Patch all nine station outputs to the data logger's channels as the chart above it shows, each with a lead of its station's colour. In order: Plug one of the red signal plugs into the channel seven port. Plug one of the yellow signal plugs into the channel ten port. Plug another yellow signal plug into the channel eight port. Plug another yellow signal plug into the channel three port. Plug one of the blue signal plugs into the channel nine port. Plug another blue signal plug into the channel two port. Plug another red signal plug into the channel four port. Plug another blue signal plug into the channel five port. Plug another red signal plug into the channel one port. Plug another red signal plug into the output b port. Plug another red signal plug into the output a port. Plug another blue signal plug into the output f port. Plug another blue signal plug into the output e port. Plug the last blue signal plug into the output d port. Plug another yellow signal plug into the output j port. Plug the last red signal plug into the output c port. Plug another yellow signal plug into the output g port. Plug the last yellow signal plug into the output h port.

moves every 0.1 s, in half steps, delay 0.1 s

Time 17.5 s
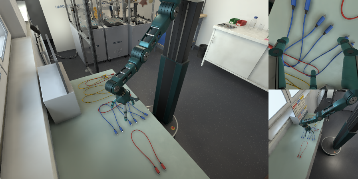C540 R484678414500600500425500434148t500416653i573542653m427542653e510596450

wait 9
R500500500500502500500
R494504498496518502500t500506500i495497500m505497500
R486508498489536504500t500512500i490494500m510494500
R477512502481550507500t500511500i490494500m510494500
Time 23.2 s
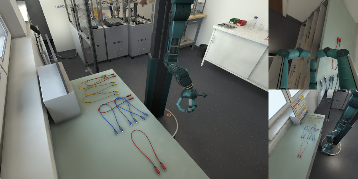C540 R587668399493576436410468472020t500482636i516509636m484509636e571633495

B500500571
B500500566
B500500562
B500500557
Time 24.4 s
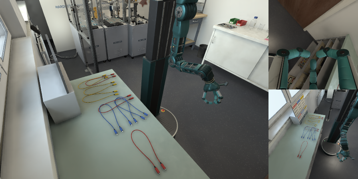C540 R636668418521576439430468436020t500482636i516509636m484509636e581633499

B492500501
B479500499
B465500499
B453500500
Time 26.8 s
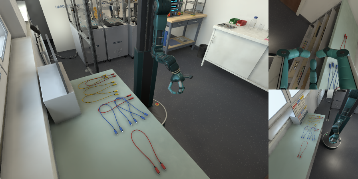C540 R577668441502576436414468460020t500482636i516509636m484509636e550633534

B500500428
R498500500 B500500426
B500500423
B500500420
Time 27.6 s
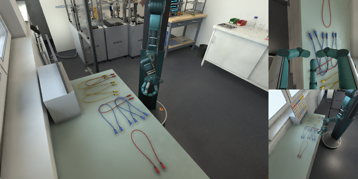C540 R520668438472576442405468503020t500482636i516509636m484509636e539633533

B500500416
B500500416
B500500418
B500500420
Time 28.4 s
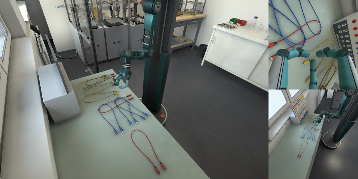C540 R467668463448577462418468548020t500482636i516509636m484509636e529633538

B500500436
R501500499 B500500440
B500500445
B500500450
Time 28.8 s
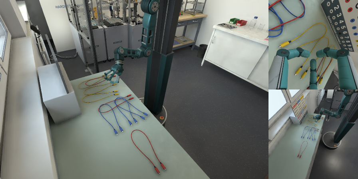C540 R451668479442576473429468563020t500482636i516509636m484509636e526633541

B500500455
B500500461
B500500467
B500500473
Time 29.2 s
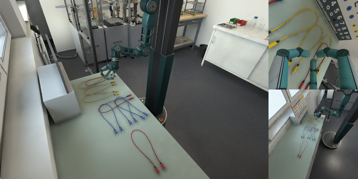C540 R441668492438576481438468572020t500482636i516509636m484509636e524633544

R501500498 B500500479
B500500486
R501500498 B500500492
hold
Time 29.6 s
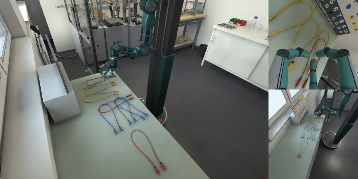C540 R438668498437576485442468575020t500482636i516509636m484509636e523633545

hold
hold
R499502502504482504500
R500504504509462509500
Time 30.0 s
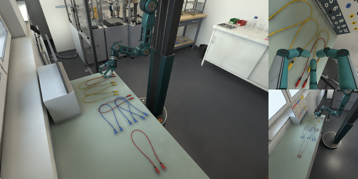C540 R438668498437576484441467574020t500482636i516509636m484509636e523633545

R499510511513448513500
R497514514516438517500
R497520519515432519500
R495524522513430518500
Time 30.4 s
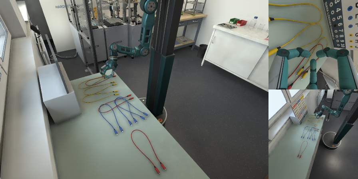C540 R438671500440572465421453540020t500482636i516509636m484509636e522633545

R496524525513432518500
R495524527513432518500
R494524529514430516500
R496522529515430514500
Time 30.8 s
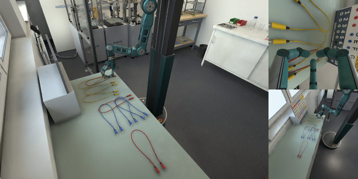C540 R437676505455569443420441492020t500482636i516509636m484509636e516632545

R498518530515428514500
R499516533516426513500
R502514537518422509500
R504510536520420505500
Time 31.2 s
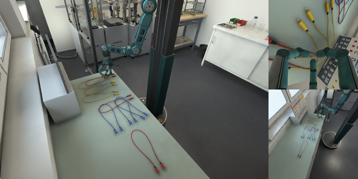C540 R438680513483572433444437446020t500482636i516509636m484509636e505630545

R506506537521418502500
R510504539522418500500
R513502536522420496500
R518500536524420492500
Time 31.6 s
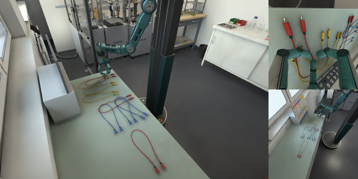C540 R440682522521582446489447416020t500482636i516509636m484509636e493626544

R519500534527420491500
R519500530528422489500
R519502525526424489500
R514504521524430488500
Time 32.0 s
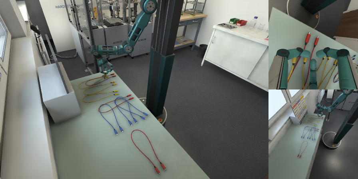C540 R445682530549586485539463415020t500482636i516509636m484509636e488624539

R512506513521442490500
R508504506515452492500
R507504504509468496500
R504504502505480498500
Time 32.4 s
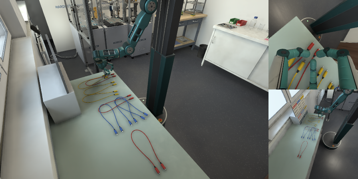C540 R447683534555581520569470434020t500482636i516509636m484509636e489624533

hold
hold
hold
R503516504500498500500
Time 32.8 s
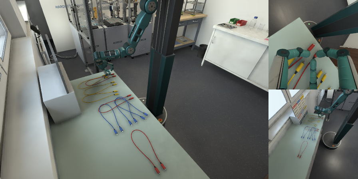C540 R448683534554581524572471437020t500482636i516509636m484509636e491624533

R504530509500496500500
R506536510500496500500
R506534510500496500500
R507528508
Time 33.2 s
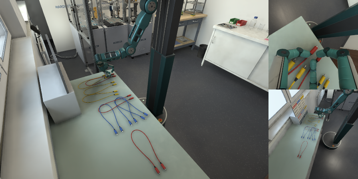C540 R449690536553581526574471439020t500482636i516509636m484509636e491625533

R508520506t500503500i498499500m502499500
R506514505t500505500i496498500m504498500
R506516505m503498501
Rt500504500i496498500m503498501
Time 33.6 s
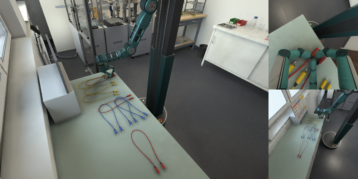C540 R449692536552582525575471440015t500485636i513508636m486508635e492625534

Rt500504500i496498500m503498501
R505508507i500500501
R505500507t500499500m503498501
R506496505m504498500
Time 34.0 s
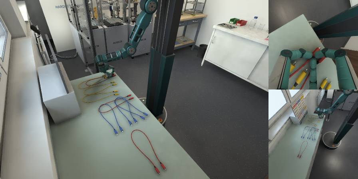C540 R449692536552582525575470441009t500489636i512507637m488507636e492625534

R503492504t500502499i496498498m502499499
R500486500t500508495i490494492m508496493
R497482496t500512492i485491487m512493488
R497478496t500511493i488493490
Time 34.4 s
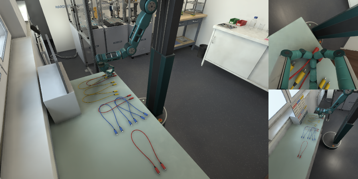C540 R449690537553581526574471440003t500490636i507504633m490506636e493625534

R495478497i491495494m513493490
R496486498t500509495i494497497m510494492
Ri494496496
Rt500509494m511494491
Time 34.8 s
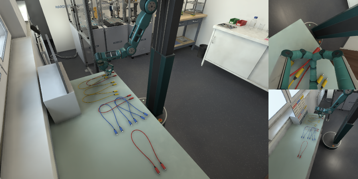C540 R449686536553581526574471440001t500490636i505503633m490506636e493625534

Rt500510494i493496495
R500498500500502500500
R496488500498520499500
R488478496495540497500m512493491
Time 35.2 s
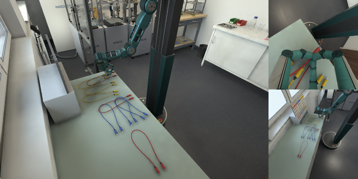C540 R449686536554581524573471438001t500490636i505503633m490506636e492625534

R471472486491558500500
R456468476487572503500
R446470466485580503500t500510493i492495494
R443476458482582504500m512493490
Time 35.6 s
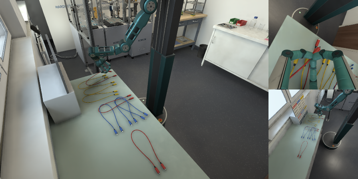C540 R442680531557582491537465414001t500490637i505503633m491505637e481620535

R442482450482584504500t500511492m513493489
R441486448485584503500t500512491i490494492m514492487
R440486445487584500500t500513490i488493490m516491486
R440486445487584500500t500514490m516490485
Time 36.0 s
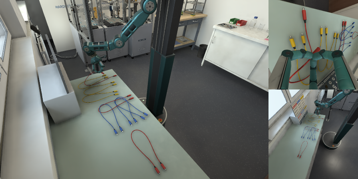C540 R428676519535579450481454413001t500490637i505503633m491505637e470612539

R441482443487584498500
R441476443488584496500
R443470444489582495500
R448466444490578493500
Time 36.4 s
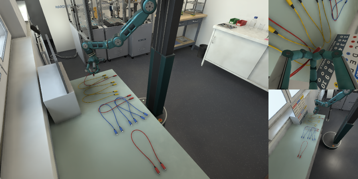C540 R414671506498574433433449446001t500490637i505503633m491505637e468610541

R453462447491574491500i487493489
R457456451492572489500
R463450454493570487500
R466446456494568486500
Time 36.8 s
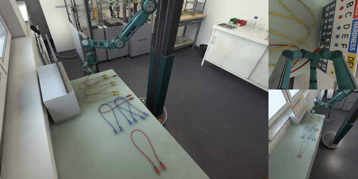C540 R403662495466572439412453494001t500491637i505503634m491505637e471613539

R467442459494564486500t500513491i489494491m515491487
R467442459495560488500t500512492i491495493m513492489
R472450463494552490500t500511493i492495494m512493490
R479458471495542493500
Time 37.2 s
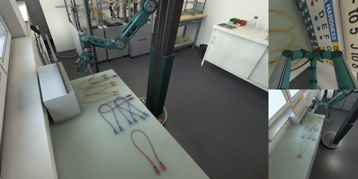C540 R395649486448574457415463537001t500491637i505503634m491505637e472613534

R487470482496530496500
R492482489495518497500t500511492i491495493
R496490496496508498500
R498496499
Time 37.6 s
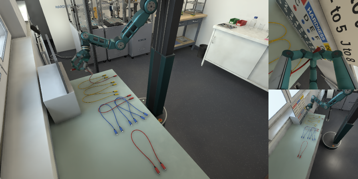C540 R392643482443575465423467555001t500491637i505503634m491505637e472612530

hold
hold
R500502500
R500508500e502508501
R500518500e502520501
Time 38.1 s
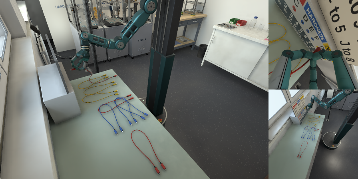C540 R392643482443575465423467555001t500491637i505503634m491505637e472612530

R500530500m513493489e502532501
R500540500e502540501
R500550500e504544500
R500550500e503544499
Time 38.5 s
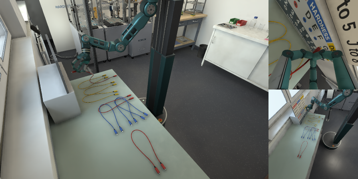C540 R392650482443575465423467555001t500491637i505503634m491505637e472618530

R500546500e502544501
R500544500e502544501
R500542500e502544501
R500540500e500544500
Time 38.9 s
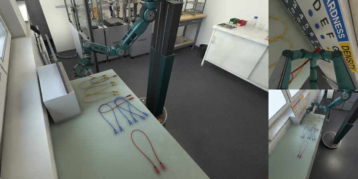C540 R392661482443575465423467555001t500491637i505503634m491505637e472628530

R500542500e502544501
R500544500e502544501
R500542500e502544501
R500544500e502544501
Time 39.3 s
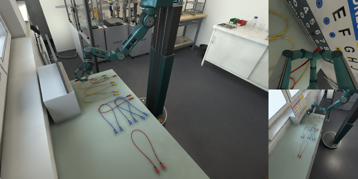C540 R392670482443575465423467555001t500491637i505503634m491505637e472638530

R500542500e502544501
R500538500e500542500
R500528500e498540499
R500516500e500524500
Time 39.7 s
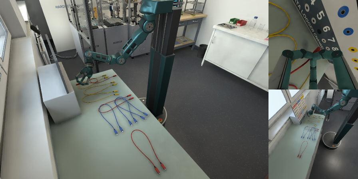C540 R392680482443575465423467555001t500491637i505503634m491505637e472647530

hold
hold
hold
hold
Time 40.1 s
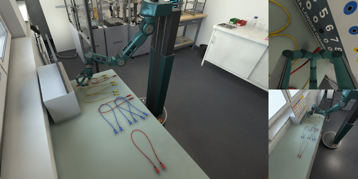C540 R392681482443575465423467555001t500491637i505503634m491505637e472650530

hold
R498500499500502500500
R495500497
R492498494
R490498493
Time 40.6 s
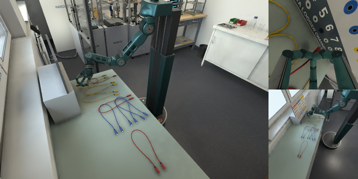C540 R391682482443575466424467556001t500491637i505503634m491505637e472650530

R492500494502500501500
R492500494
R490500493
R490500493
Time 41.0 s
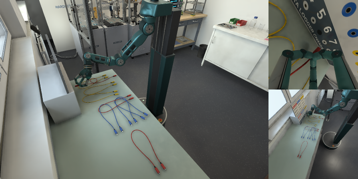C540 R389681480443575466424467556001t500491637i505503634m491505637e470648529

R492500494
R492500494500502500500
R490498493
R492498494
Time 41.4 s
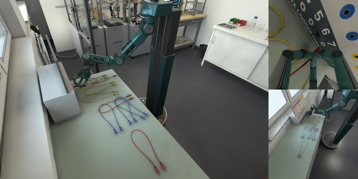C540 R387681479442575467424467556001t500491637i505503634m491505637e468646528

R491500495
R491502495
R491500495
R491498495
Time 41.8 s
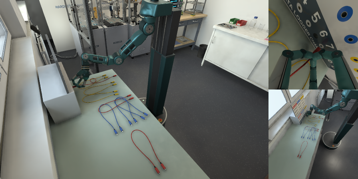C540 R385681478442575467424467556001t500491637i505503634m491505637e467644527

R491498495
R489498495500500500500t500512491i490494492m514492488
R487498491t500514490i488493490m516491486
R485498490t500515489i487492489m517490484
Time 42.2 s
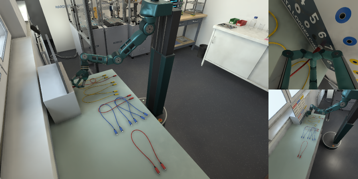C540 R384681477443575467424467556001t500490637i505503634m491505637e465643526

R482498491
R480498490
R479498489
hold
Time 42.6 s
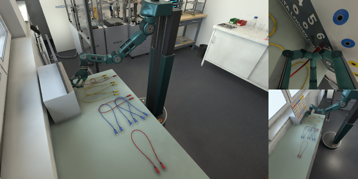C540 R383681476443575467424467556001t500490637i505503634m491505637e464641525

R488496494
R491498495
R495498497
R498498499
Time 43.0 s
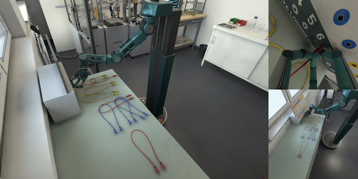C540 R383681476443575467424467556001t500490637i505503634m491505637e464641525

R500498500
R500498500
hold
hold
R502498501t500514489i488493490m516491485
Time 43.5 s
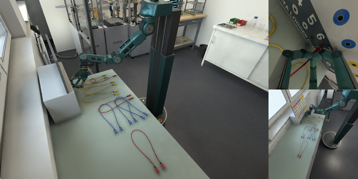C540 R383681476443575467424467556001t500490638i505503634m491505637e464642526

R505498503t500507493i495497495m509495491
Rt500496498i506503501m499501497
Rt500491500i511506502m494504499
Rt500490501m493504500
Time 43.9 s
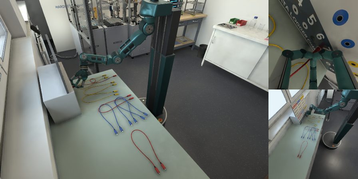C540 R383681476442575467424467556002t500490637i505503634m491505637e465642526

Rt500493500m493504501
Rt500498499m497502500
R503500504
R508498506t500501500
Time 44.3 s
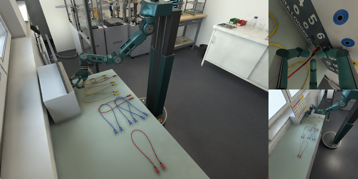C540 R383681477443575467424467556021t500481636i515509636m484509636e465642526

R515488510
R522478514
R527474518498490508500
R529476522495474522500
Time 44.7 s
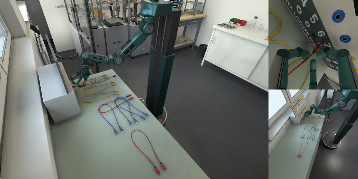C540 R387678479442575467424467556020t500481636i516509636m484509636e467645527

R539478533495458536500
R547482549499448547500
R542486550504442549500
R526490547509440549500
